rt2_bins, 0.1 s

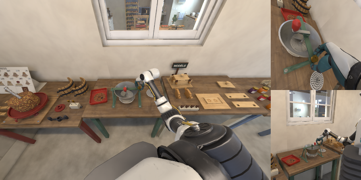R 545 -353 184, 0 -1 -100, 95 30 0, 36, tips 15 21 124, 24 73 126, 6 72 126, -10 40 66, -22 39 60. Base. Head -29 47. Camera 61 -42 760, 60 -33 -73, -48 -87 0

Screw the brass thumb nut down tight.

0 128 128 128 128 128 128 158 128 128 128 128 128 128 128 128 128 128 128 128 128 128 128 128 128 128 128 128
